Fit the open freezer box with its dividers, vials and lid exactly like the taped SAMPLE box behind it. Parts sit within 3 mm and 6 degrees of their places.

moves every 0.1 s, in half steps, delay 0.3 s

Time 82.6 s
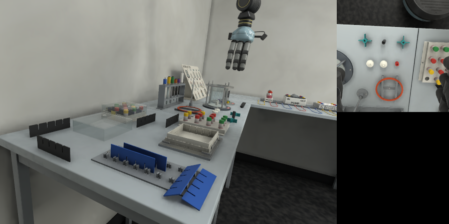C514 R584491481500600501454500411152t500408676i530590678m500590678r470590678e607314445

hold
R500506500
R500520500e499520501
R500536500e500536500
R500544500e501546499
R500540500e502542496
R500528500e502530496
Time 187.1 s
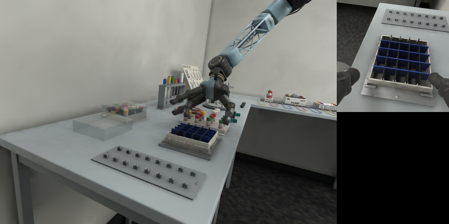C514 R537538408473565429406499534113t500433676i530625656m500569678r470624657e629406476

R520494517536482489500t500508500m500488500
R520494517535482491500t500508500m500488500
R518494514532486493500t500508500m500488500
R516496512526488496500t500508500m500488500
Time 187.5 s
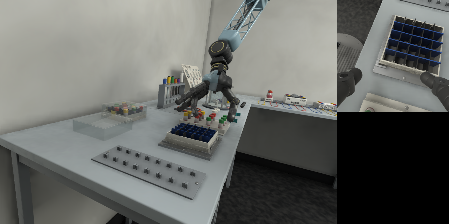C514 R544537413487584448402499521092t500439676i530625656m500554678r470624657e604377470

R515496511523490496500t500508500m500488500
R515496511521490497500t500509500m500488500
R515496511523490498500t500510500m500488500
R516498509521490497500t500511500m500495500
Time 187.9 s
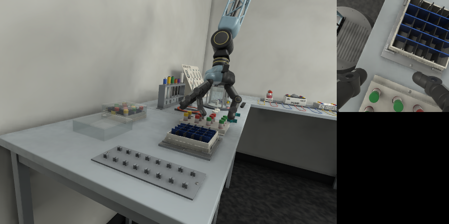C514 R547536417495593464401499512070t500447676i530625656m500540678r470624657e584363460

R515498511521490497500t500512500m500495500
R515496511523490496500t500512500m500496500
R518498514524490497500t500513500
R520502514523490498500t500502499i500499501m500496499e398490401
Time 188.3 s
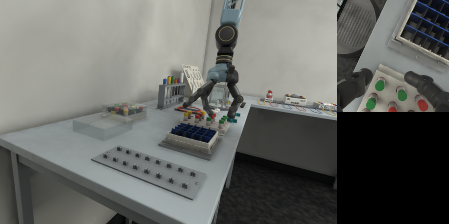C514 R550536419497597476400499506050t500456676i530625656m500529678r470624657e571356450

R523506517524488500500t500502500m500499500e406504407
R520504517520490498500t500503500e428508425
Rt500502500m500499500
Rt500505499i500498502m500494499r500499501
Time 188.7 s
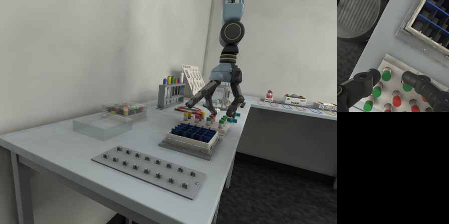C514 R553536421499600491400499499034t500468676i530625657m500525678r470624657e551352433

Rt500503500i500501499m500501500r500500499
Rt500503499i500501500m500499499
R500504500t500502500m500503500
R501520501r500505496
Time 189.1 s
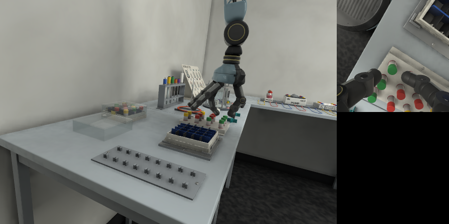C514 R556536424500600500400500495031t500469676i530624658m500523678r470624657e543352424

R501538504501500501500m500502501r500505496
R501542501
R500532500i500501499
R500518500
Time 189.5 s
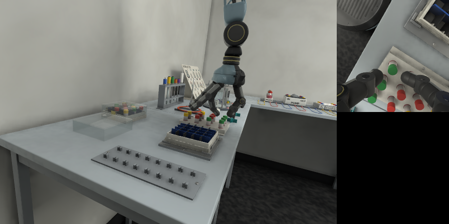C514 R556538424500600500400500495028t500472676i530624657m500524677r470620661e542354424

hold
hold
Ri500502498
hold
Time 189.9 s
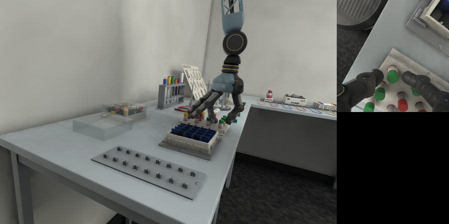C514 R556545424500600500400500495029t500473676i530623658m500525678r470625657e539361424

Rt500504500m500495499r500502498
Rt500505500i500502498
Rt500505500m500495499
Rt500506499i500502498m500495498
Rt500506499i500502498m500495498
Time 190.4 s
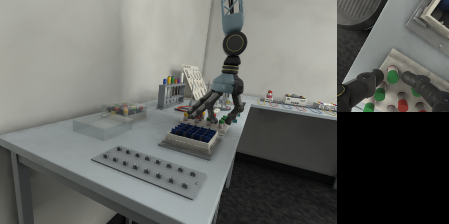C514 R556545424500600500400500495026t500474676i530623659m500523678r470625656e539361424

Rt500506499i500502498m500495498
Rt500506499i500502498m500495498
Ri500502498
Ri500502498
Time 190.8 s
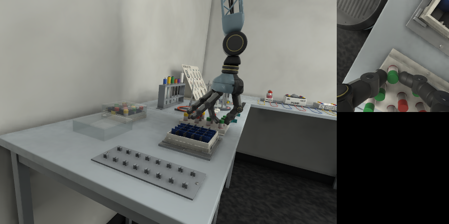C514 R556545424499600500400500495016t500479675i530622660m500519676r470627655e539361424

Ri500502498
Ri500502498m500494498
Ri500502498
hold
R500496500
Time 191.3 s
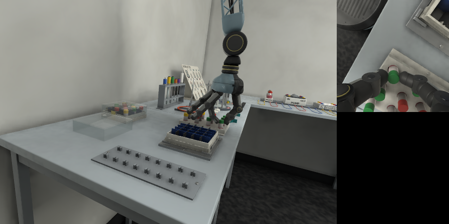C514 R556545424500600500400500495015t500481675i530620662m500519676r470627655e539361424

R500474500
R498448494500502500500
R485434471501510499500
R468436440501522499500
R449458409500534500500
R441480392500544500500
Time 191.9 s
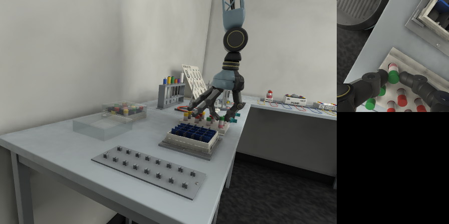C514 R556538424499600500400499496015t500481675i530618663m500519676r470627655e540352421

R443494390500548500500
R445494396500544500500
R453496411500534500500
R463498428500526500500
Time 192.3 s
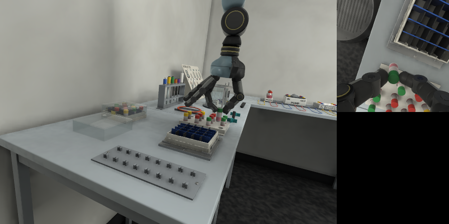C514 R546530405500600501402500522015t500481675i530618663m500519676r470627655e532346403

R477510456499516501500
R487520479
R497518497
R500508500
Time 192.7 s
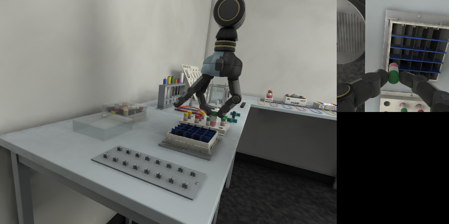C514 R537530389500600501409500542015t500481675i530618663m500519676r470627655e527346391

R501500499500500500500
hold
hold
R497502500499500501500
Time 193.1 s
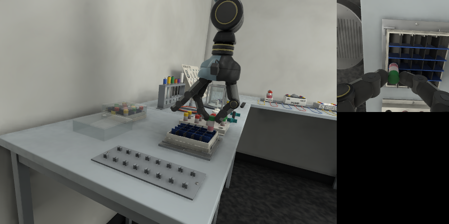C514 R536533387500600501411499545015t500481675i530618663m500519676r470627655e525348390

R496506498
R497510497499502501500
R499516499
R500526500
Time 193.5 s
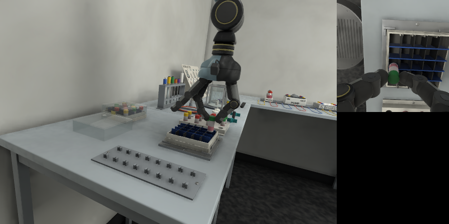C514 R535533386499600500411499545015t500481675i530618663m500519676r470627655e525349391

R501534501
R500534500
R500528500
R500518500
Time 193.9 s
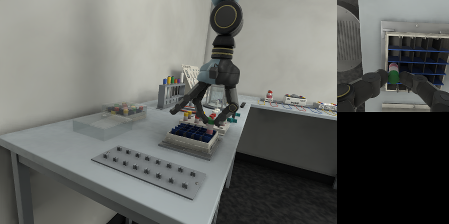C514 R535537386499600500411499546015t500481675i530618663m500519676r470627655e524354393

R500510500
R500504500
hold
hold
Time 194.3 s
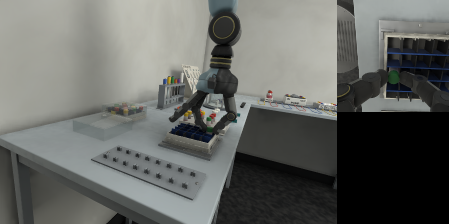C514 R535542386499600500411499546015t500481675i530618663m500519676r470627655e522358393

Rt500496500i500502498m500502500
Rt500497499
Ri500502498
Rt500497499i500502498m500502499
Rt500497500i500502498m500503500
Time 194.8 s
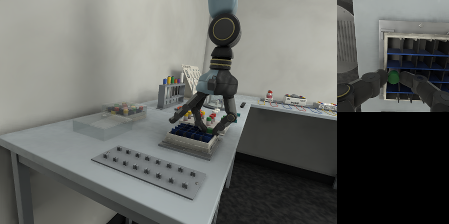C514 R535542386499600500411499546017t500480676i530617663m500520677r470627655e522359393

Rt500498501i500502499m500504501
Ri500502499m500502501
Rt500499501
Ri500502499m500500501
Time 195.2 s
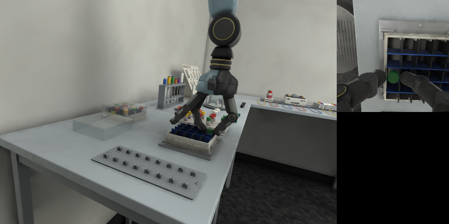C514 R535542386499600500411499546024t500476675i530614666m500523676r470627655e522359393

hold
hold
R500478508t500497500i500509493m500501500r500498502
R496460522500502500500
R487464560500510500500i500507494
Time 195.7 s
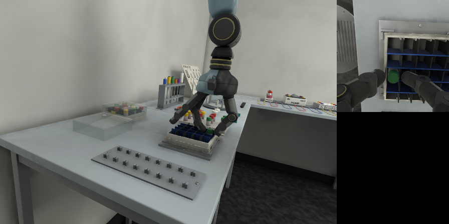C514 R535542386499600500411499546026t500476676i530616665m500524678r470627655e522359393

R477486595499520499500
R470500623499530499500
R468502630499536499500
R470500629500540500500
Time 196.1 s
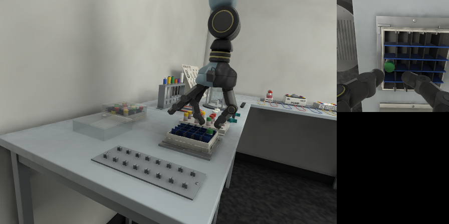C514 R534537394499600500413499550029t500473676i530624658m500525678r470625657e528352400

R470500626500540500500
R472500619500536500500
R475504608503530500500
R483518577503520500500
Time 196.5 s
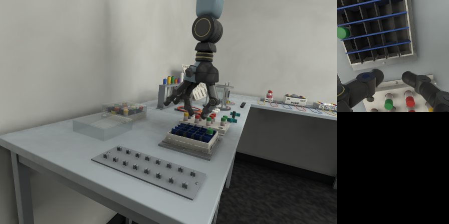C514 R528537417500600499426500568029t500473676i530625657m500525678r470625657e535352413

R489534548501514501500
R495538521
R500532506500502500500
R500518500
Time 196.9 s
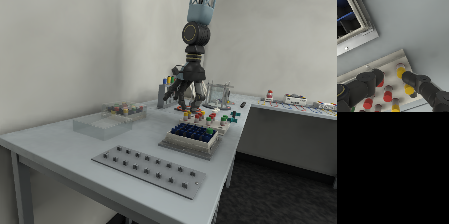C514 R523538438500600500443500582030t500473676i530625657m500525678r470625657e540356422

hold
R500500500
hold
hold
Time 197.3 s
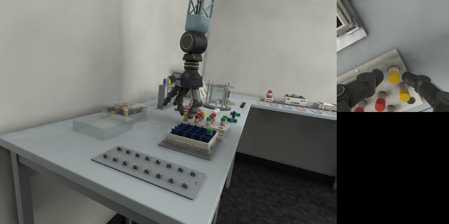C514 R523544441501600499445501584030t500473676i530625657m500525678r470625657e539362425

hold
Rt500503501i500502498m500498500r500502498
Rt500505500m500495499
Rt500506499
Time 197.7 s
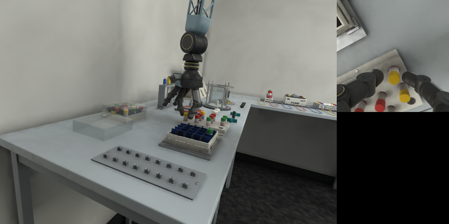C514 R523545441500600500445501584030t500473676i530625657m500525678r470625657e539362425

Rt500507499m500495499
Rt500506498m500495498
Rt500506499m500495498
Rt500506499m500495498
hold
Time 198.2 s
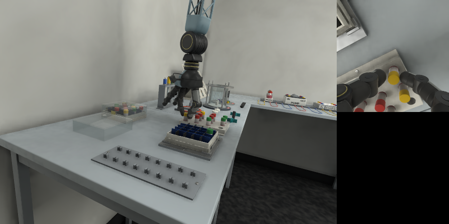C514 R523545441500600500445501584020t500478675i530626655m500521677r470627655e539362425

Rm500495498
hold
Rt500503499m500494498
hold
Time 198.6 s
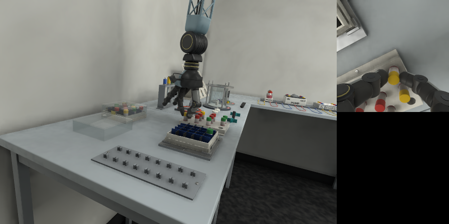C514 R523545441500600500445501584015t500482675i530626655m500520676r470627655e539362425

hold
R500474500
R500448494
R503432470500494500500
R508438437500488500500
R510458403500480500500
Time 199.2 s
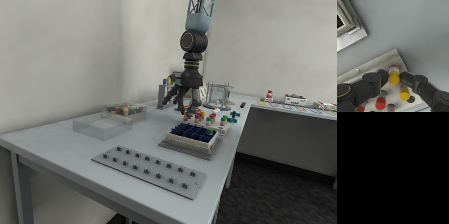C514 R522540441500600500445500584015t500482675i530626655m500520676r470627655e540358424

R513480382500476500500
R513494370500470500500
R513496370500468500500
R516498371500466500500
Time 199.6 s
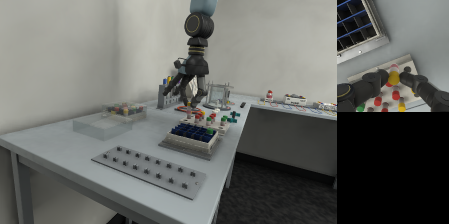C514 R524531427500600500437500578015t500482675i530626655m500520676r470627655e540348417

R516498373500466500500
R514496380499470499500
R511496389499476499500
R510498406500482500500
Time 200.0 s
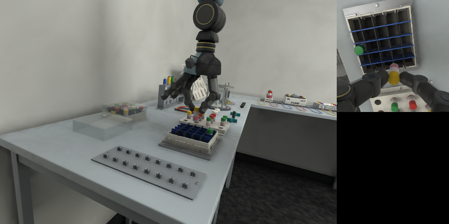C514 R527530400499600500421499561015t500482675i530626655m500520676r470627655e532346401

R509500425500486500500
R505510455
R501520480
R500518494499498501500
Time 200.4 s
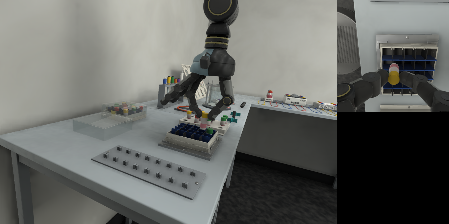C514 R529530377499600500412499547015t500482675i530626655m500520676r470627655e524345380

R500508500
R501500501500500500500
hold
hold
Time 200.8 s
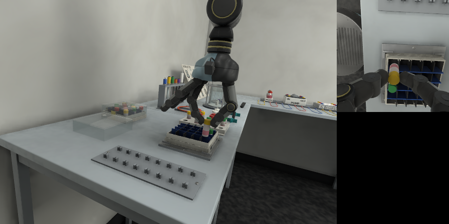C514 R529533374499600500411499545015t500482675i530626655m500520676r470627655e522348379

R499510501499500499500
R499520501499500496500
R500532500
R499536499
